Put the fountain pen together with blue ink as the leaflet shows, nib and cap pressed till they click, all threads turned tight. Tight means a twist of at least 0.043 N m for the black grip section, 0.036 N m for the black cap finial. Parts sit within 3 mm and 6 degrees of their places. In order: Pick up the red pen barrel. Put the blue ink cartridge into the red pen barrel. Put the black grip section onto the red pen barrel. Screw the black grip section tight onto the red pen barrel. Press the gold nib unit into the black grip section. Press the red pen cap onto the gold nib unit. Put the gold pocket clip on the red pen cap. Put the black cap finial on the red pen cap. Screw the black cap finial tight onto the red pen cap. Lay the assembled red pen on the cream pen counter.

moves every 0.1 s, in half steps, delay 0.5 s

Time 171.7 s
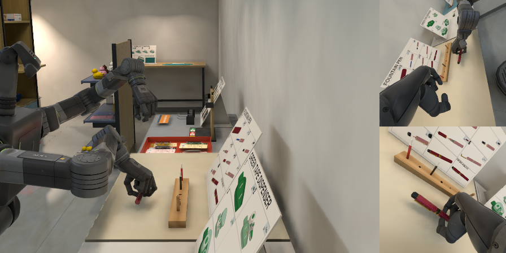C513 R460644607498600495599501485004t517533607i518558607m506546562r490543555l478542551e436598532 L456596679500600500449500586014t517473607i518433608m506456574r490459566l478461559e391585738

R499514498e500492512
Re500494507
R497502499
hold
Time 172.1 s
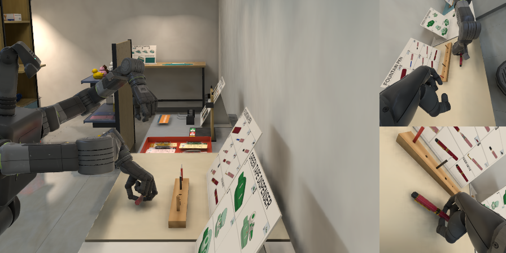C513 R460647607496596473599500485004t518533607i518558607m506546562r490543556l478542551e438588544 L456596679500600500449500586014t517473607i518433608m506457574r490459566l478461559e391585738

hold
Rt502511495i502490494
Rt502514494i502488493
Rt503516492i502486492 L498496497
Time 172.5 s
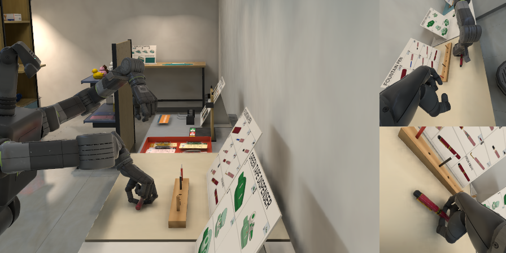C513 R460649607496596471599500485004t517533607i519558607m506546562r490543556l478542551e438586546 L456596679500600500449500586014t517473607i518433608m506456574r490459566l478461559e391585738

Rt503518491i501485491 L497496495
hold
Rt503513494i502488494r500500499
Rt503515492i502486492
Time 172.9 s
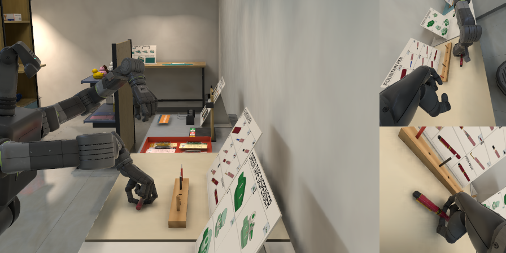C513 R460650607496596472599500485003t517533606i520558607m506546562r490543556l478542551e438586546 L456596679500600500449500586014t517473607i518433608m506456574r490459566l478461559e391585738

Rt503518490i502484490
Rt502515492i500486491
Rt501506497i501494497
Rt500499500i502500500
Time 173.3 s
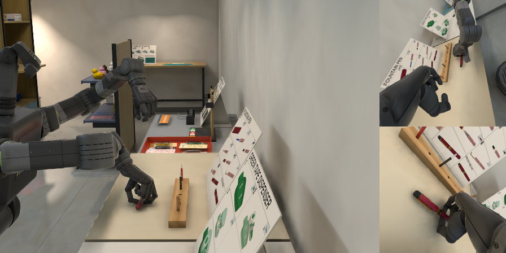C513 R460650607496596472599500485003t517534606i519558607m507546562r490543556l478542551e438586546 L456595678500600500449500586014t517473607i518433608m506457574r490459566l478461559e391585737

Rt500499500i501501500
R499500498t500498500i500502500
Rt500497500i500502500
Rt500494501i500506500m500500501r500500501l500500501
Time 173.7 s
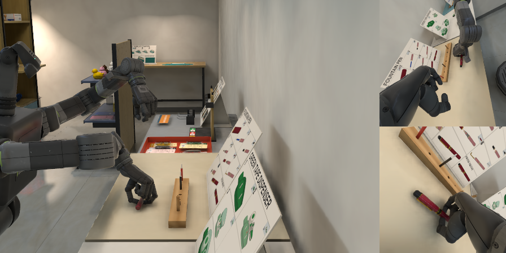C513 R460650607496596472599500485003t517534606i519558607m506546562r490543555l478542551e438586546 L456596678500600500449500586014t517473607i518433608m506456574r490459566l478461559e391585737

Rt500491499i499512501m500499505r500497503l500498503
Rt500490500i497513502m500499506r500498506l501498506
Ri497510502m500500506r500499504l500499503
R498498497t500500501i497507502m500500506r500499506l501498503
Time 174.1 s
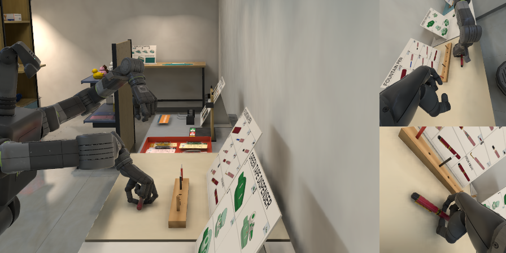C513 R460650607496596472599500485006t517531607i521560606m506546562r490543555l478542551e438586546 L456595678500600500449500586014t517473607i518433608m506456574r490459566l478461559e391585737

R498482497t500503500i496504501m500499505r500499505l501498503
R498464497m500499504
R493448493i499498500e495460496
R484444489i500495500l500500501e491444494
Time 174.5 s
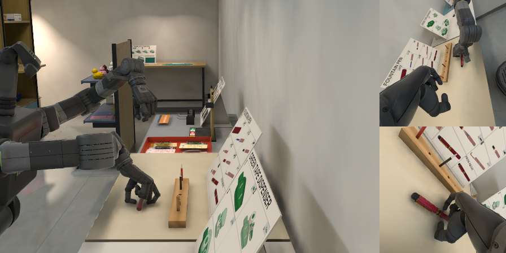C513 R460650607496596472599500485021t517522606i519570607m506545567r490541560l478540555e438586546 L456595678500600500449500586014t517473607i518433608m506456574r490459566l478461559e391585737

R470436478i501495500l500501501e484426486
R458430470e478416476
R456434466e474416476
R462446472e473430483
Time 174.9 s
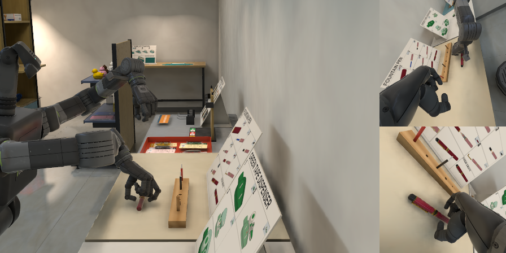C513 R460645606496596472599500485021t517523606i516575608m506544573r490540565l479538558e438584546 L456596678500600500449500586014t517473607i518433608m506456574r490459566l478461559e391585737

R475464482
hold
hold
hold
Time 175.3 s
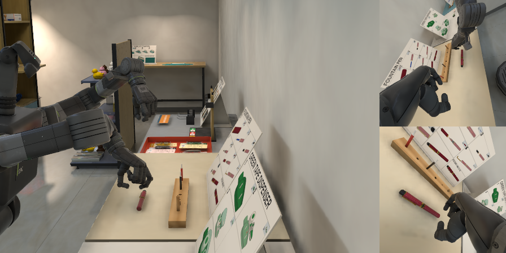C513 R454633602496596472599500485018t517524606i517570608m506544574r490540566l479539559e435571542 L456595678500600500449500586014t517473607i518433608m506457574r490459566l478461559e391585737

R499498498
L496496498500500500500
hold
hold
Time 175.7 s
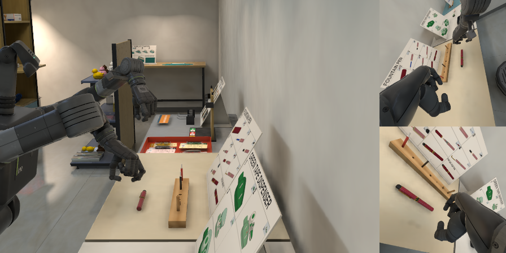C513 R450627599496596472599500485018t517524606i517570608m506544574r490540566l479539559e431561539 L456596678500600500449500586014t517473607i518433608m506456574r490459566l478461559e391585737

hold
hold
hold
hold
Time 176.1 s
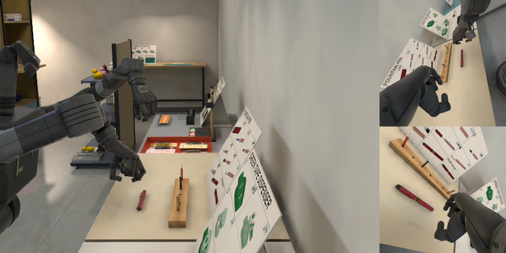C513 R450627599496596472599500485018t517524606i517570608m506544574r490540566l479539559e432561539 L456595678500600500449500586014t517473607i518433608m506456574r490459566l478461559e391585737

hold
hold
hold
hold
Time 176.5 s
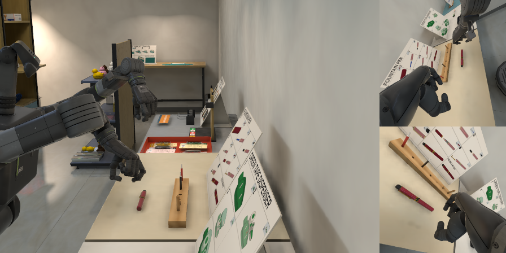C513 R450627599496596472599500485018t517524606i517570608m506544574r490540566l479539559e432561540 L456595678500600500449500586014t517473607i518433608m506456574r490459566l478461559e391585737

hold
hold
hold
hold
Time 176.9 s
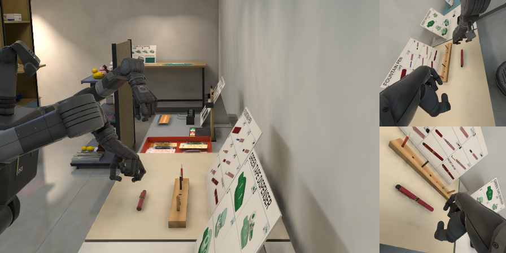C513 R450627599496596472599500485018t517524606i517570608m506544574r490540566l479539559e432561540 L456595678500600500449500586014t517473607i518433608m506456574r490459566l478461559e391585737

done
